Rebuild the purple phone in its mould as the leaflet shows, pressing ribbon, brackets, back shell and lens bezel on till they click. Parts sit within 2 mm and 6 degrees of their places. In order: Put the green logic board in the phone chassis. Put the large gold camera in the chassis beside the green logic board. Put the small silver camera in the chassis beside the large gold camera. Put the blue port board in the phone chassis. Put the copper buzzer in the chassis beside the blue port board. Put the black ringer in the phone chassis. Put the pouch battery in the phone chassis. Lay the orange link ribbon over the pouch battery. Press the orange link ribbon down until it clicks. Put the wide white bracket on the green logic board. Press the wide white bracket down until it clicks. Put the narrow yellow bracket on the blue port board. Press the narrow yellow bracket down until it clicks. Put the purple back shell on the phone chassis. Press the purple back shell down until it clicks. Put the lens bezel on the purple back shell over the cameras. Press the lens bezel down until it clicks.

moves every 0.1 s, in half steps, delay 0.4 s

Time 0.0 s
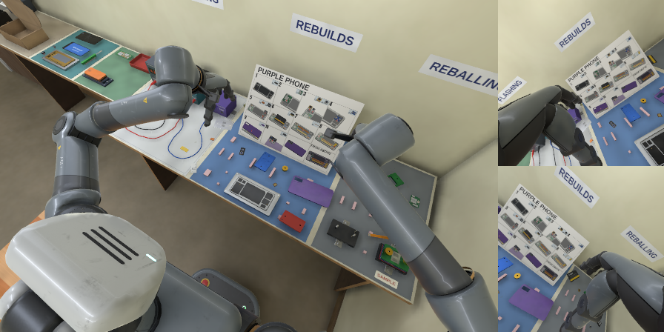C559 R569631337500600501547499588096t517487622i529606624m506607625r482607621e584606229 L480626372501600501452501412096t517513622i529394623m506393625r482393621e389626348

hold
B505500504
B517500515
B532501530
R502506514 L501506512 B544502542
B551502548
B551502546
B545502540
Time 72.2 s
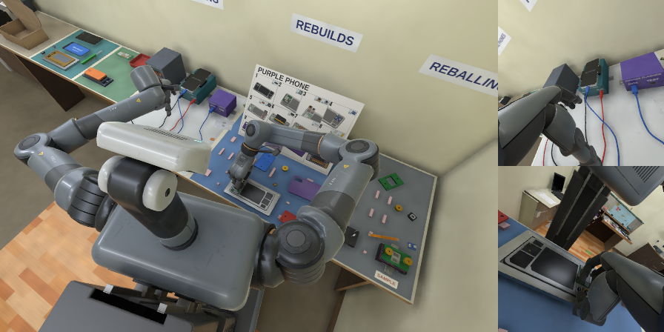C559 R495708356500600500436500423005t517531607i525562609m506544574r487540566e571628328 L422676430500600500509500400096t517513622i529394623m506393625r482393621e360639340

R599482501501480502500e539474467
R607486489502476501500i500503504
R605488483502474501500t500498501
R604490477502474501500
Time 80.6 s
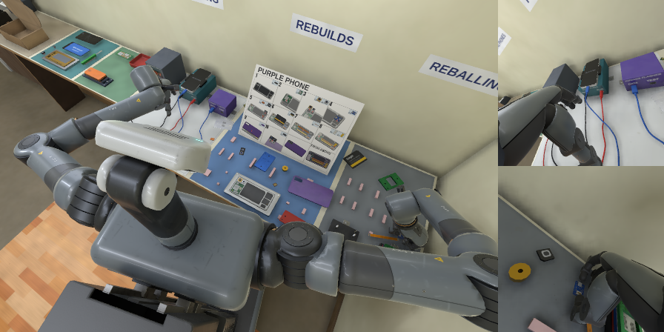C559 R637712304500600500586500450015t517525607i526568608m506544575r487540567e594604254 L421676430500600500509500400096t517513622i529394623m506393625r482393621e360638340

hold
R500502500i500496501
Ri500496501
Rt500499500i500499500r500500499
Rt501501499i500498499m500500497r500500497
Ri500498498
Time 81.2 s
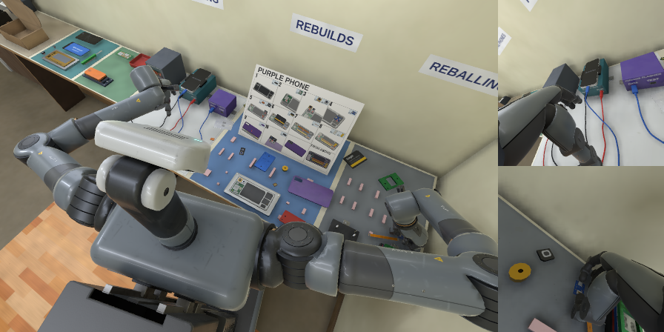C559 R637712304500600500586500450010t517528607i526565608m506544575r487540567e594605254 L421676430500600500509500400096t517513622i529394623m506393625r482393621e360638340

Rt501504499i500496499m500500497r500500497
Rt500504499m500500497r500500497
Rm500500497r500500497
Rm500500497r500500497
hold
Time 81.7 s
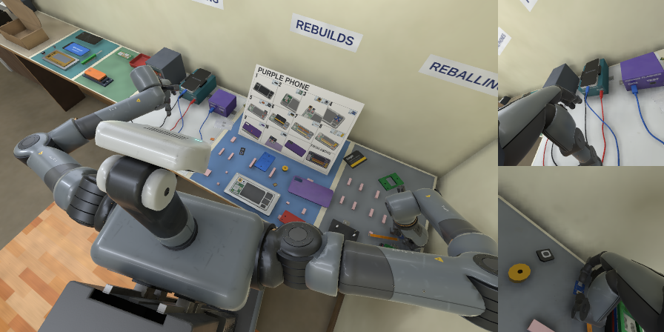C559 R637712304500600500586500450010t517528607i526564608m506544573r487540565e594605254 L422676430500600500509500400096t517513622i529394623m506393625r482393621e360638340

Rm500500497r500501498
hold
hold
R498496501m500501498r500501498
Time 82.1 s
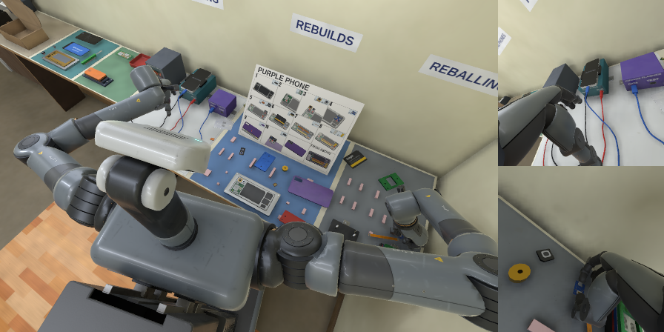C559 R637712304500600500586500450010t517528607i526564609m506544569r487540561e594605254 L421676430500600500509500400096t517513622i529394623m506393625r482393621e360638340

R498486501
R494472502
R488462503
R471452508
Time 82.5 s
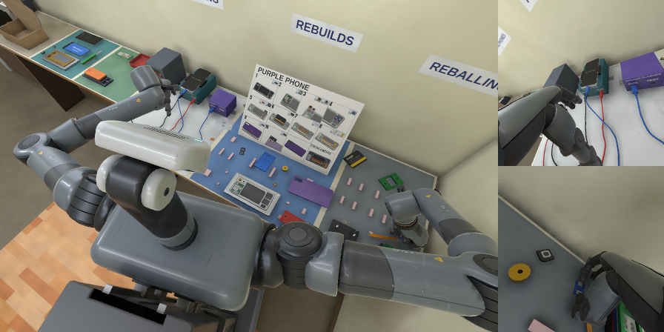C559 R637712304500600500586500450010t517528607i526564609m506544566r487541559e594605254 L421676430500600500509500400096t517513622i529394623m506393625r482393621e360638340

R452448513500502500500
R430450518500504500500
R413456523
R403464525498504501500
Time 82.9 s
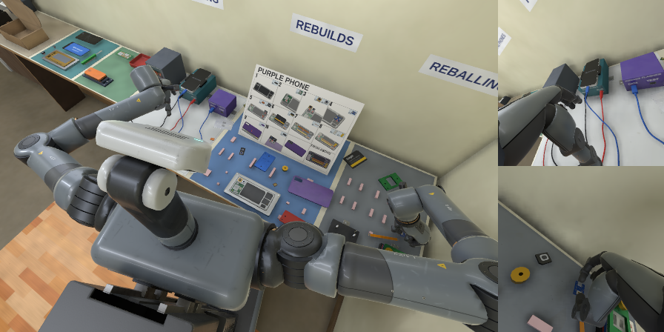C559 R635705305500600500586500450010t517528607i525564609m506545565r487542558e592603251 L422676430500600500509500400096t517513622i529394623m506393625r482393621e360638340

R399472524
R399480526499504502500
R399484526501504502500
R397488527500504500500
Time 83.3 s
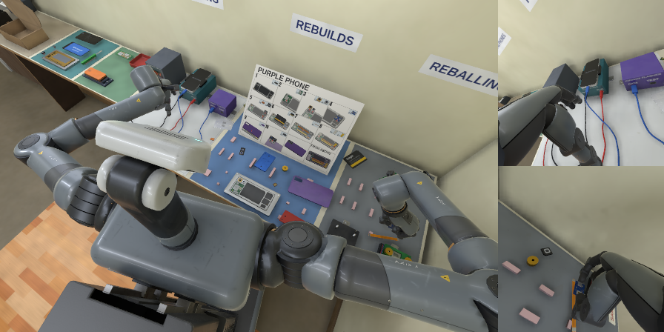C559 R619695309501600501585500448010t517528607i525564609m506545565r487542558e590600246 L422676430500600500509500400096t517513622i529394623m506393625r482393621e360638340

R397490527498504501500
R397494527498504501500
R399498526500504500500e515518583
R399500524501504502500e509518591
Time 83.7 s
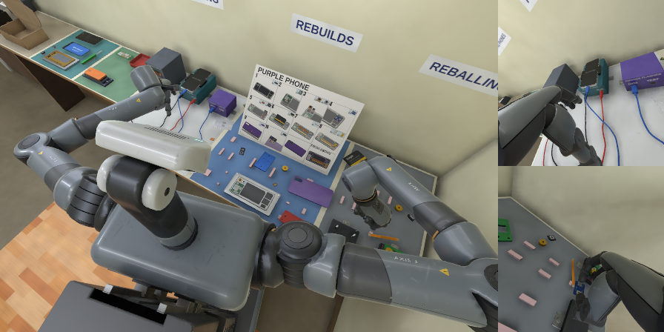C559 R597690314500600501584500445010t517528607i525564609m506545565r487542558e592601250 L422676430500600500509500400096t517513622i529394623m506393625r482393621e360638340

R399500526501504502500e502522601
R397504527498504501500
R399508526498504501500
R399512526501504502500e472528615
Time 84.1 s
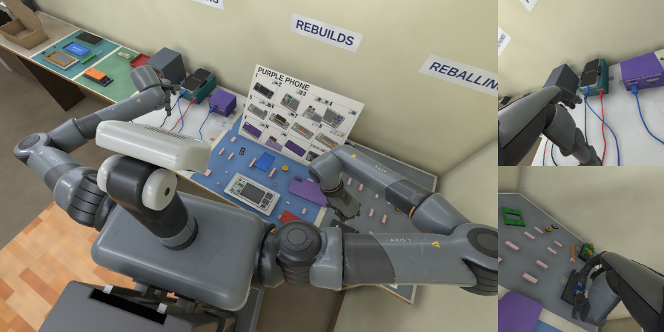C559 R574689320501600500582500443010t517528607i525564609m506545565r487542558e596605265 L422676430500600500509500400096t517513622i529394623m506393625r482393621e360638340

R399516526501504502500e457510619
R399518526500504500500e444502618
R401524526500504500500e430502611
R403534525501504502500e426514598
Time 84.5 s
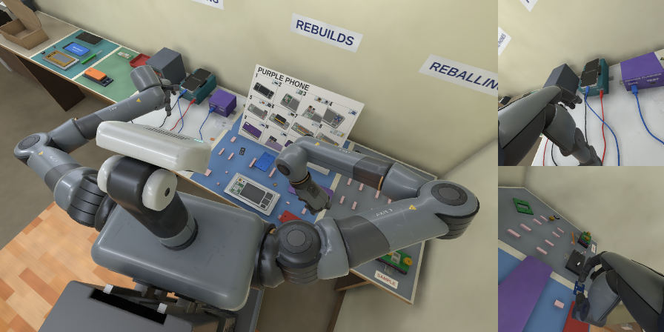C559 R552691326500600500580499440010t517528607i525564609m506545565r487542558e595611289 L422676430500600500509500400096t517513622i529394623m506393625r482393621e360639340

R411542523501504502500e430534580
R436544515
R463542508
R483530505
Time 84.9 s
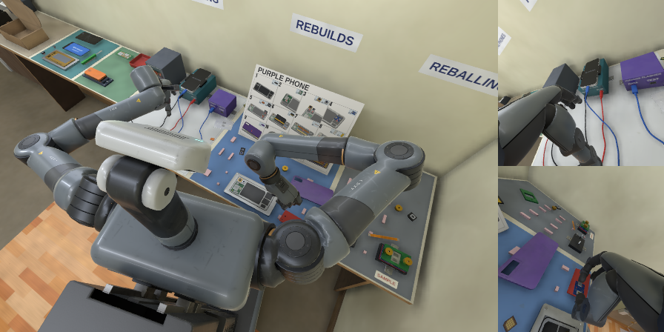C559 R530695331501600500578499438010t517528607i525564609m506545565r487542558e583613315 L421676430500600500509500400096t517513622i529394623m506393625r482393621e360639340

R494518502
R500510500
hold
hold
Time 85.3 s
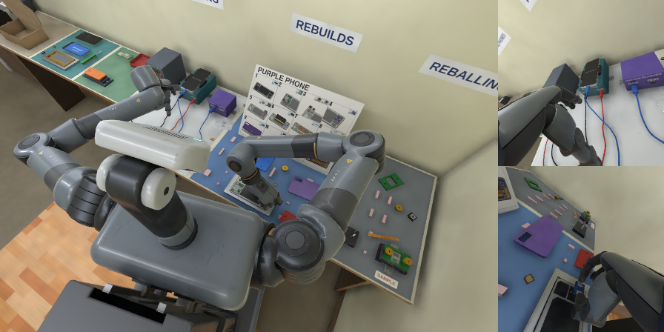C559 R517704334500600499577499437010t517528607i525564609m506545565r487542558e571620328 L421676430500600500509500400096t517513622i529394623m506393625r482393621e360638340

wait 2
R500504500500502500500
R500510500500504500500
R500512500
R500510500
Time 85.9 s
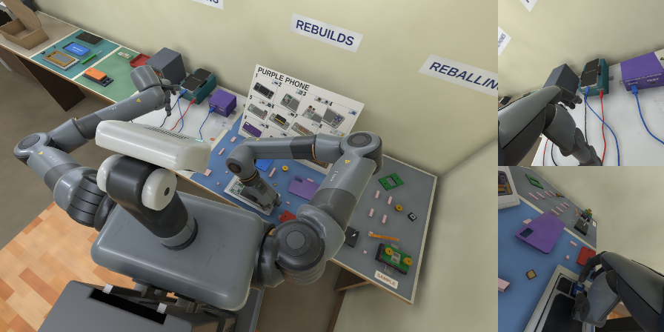C559 R517706334500600500577500437010t517528607i525564609m506545565r487542558e570622329 L422676430500600500509500400096t517513622i529394623m506393625r482393621e360638340

R500506500
R500504500
hold
hold
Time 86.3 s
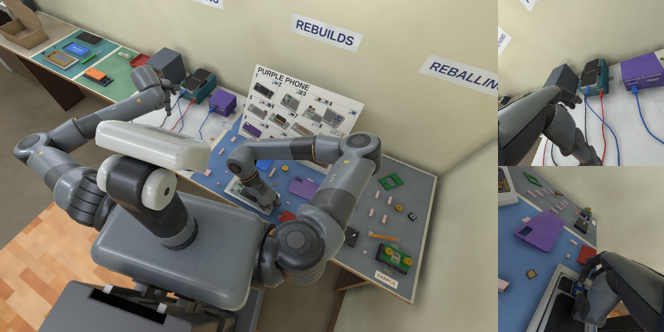C559 R517708334500600500576500435010t517528607i525564609m506545565r487542558e570623329 L422676430500600500509500400096t517513622i529394623m506393625r482393621e360638340

hold
Rt501503499i500496497
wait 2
R500500500t501501500i500498500
R500498500t499500500i500500501
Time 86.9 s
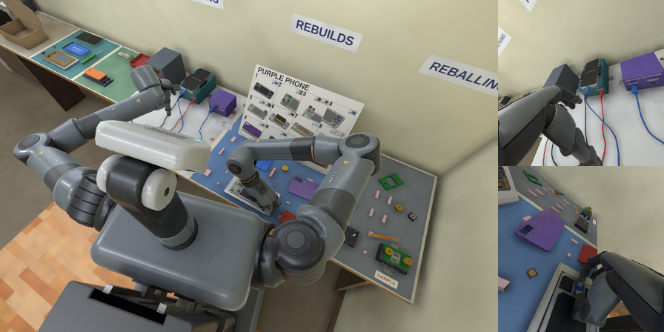C559 R517709334500600500576500435010t517528607i525564609m506545565r487542558e569623329 L421676430500600500509500400096t517513622i529394623m506393625r482393621e360638340

Rt500499500i500501501
Rt499498500i500502500
Rt500498500i500503500m500499502r500499502
Rm500499505r500499505
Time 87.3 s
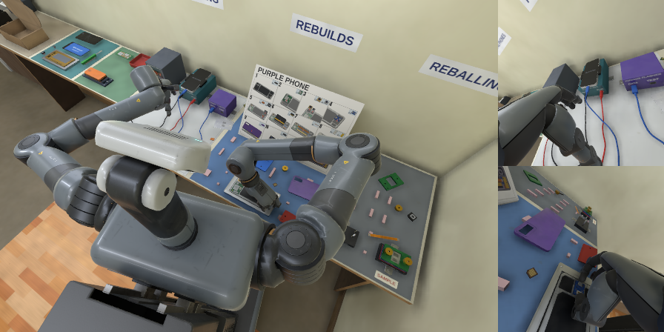C559 R517709334500600500576500435010t517528607i526564609m506545565r487542558e570623329 L421676430500600500509500400096t517513622i529394623m506393625r482393621e360638340

Rm500499507r500499505
Rm500500506r500499506
Rm500500505
Rr500500503
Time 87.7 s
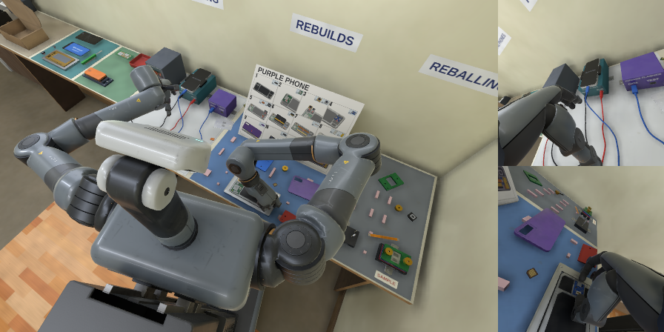C559 R517708334500600500576500435013t517526607i526566609m506544566r487541559e570623329 L421676430500600500509500400096t517513622i529394623m506393625r482393621e360638340

Rm500500502r500500502
hold
hold
hold
